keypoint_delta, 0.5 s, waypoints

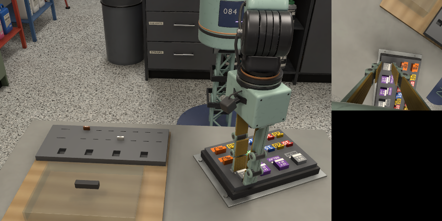R 188 594 654, 0 100 0, -36 0 93, 40. Base. Camera 659, 0 55 84, 100 0 0

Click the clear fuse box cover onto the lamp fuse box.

R500461500 B500500500
